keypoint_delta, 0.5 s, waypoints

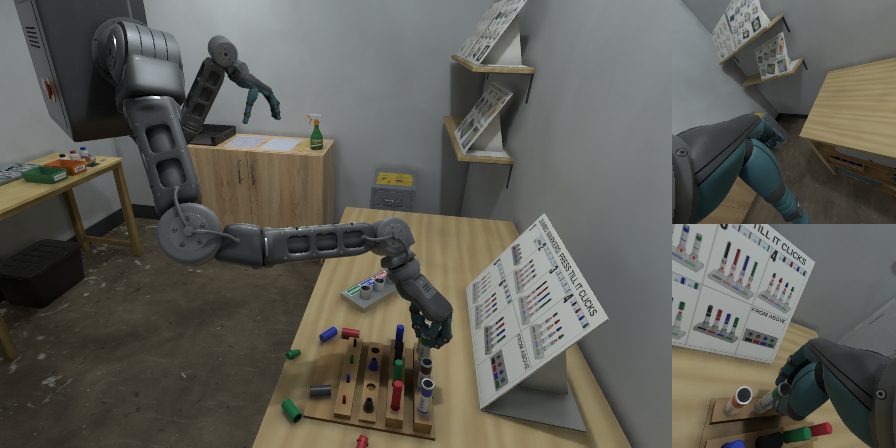R 194 545 597, -1 100 0, 76 1 -65, 14, tips 15 32 124, 23 61 125, 6 61 124, -10 41 61. L -230 249 1249, 0 100 0, -76 0 -65, 96, tips 15 12 123, 21 -106 124, 4 -106 125, -13 -107 122. Camera 669, 1 44 90, 100 -2 0

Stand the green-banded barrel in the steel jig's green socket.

R490405529508501489488501510t502515495i499493498m500493497r500501497 L500500500500500500500500500
